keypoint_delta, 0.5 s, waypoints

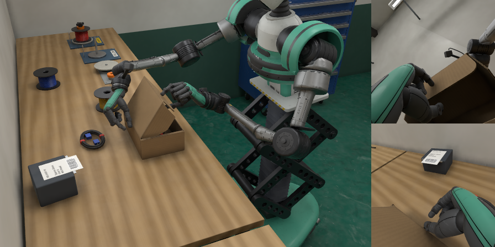R -213 690 1114, 49 73 -47, -76 10 -64, 2, tips 16 33 126, 16 56 125, 6 43 74, -10 40 66, -21 39 59. L -69 619 1173, -89 26 -37, 24 96 12, 24, tips 15 -22 124, 15 -78 124, 6 -44 73, -10 -41 63, -21 -39 58. Base. Camera 768, 0 52 85, 100 0 0

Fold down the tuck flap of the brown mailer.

R524462505489513506482509497t498495500i500500501m500500500r500500500l500500500 L490478495537559516521583509t500499501i501513500m501500502r500501503l500500500
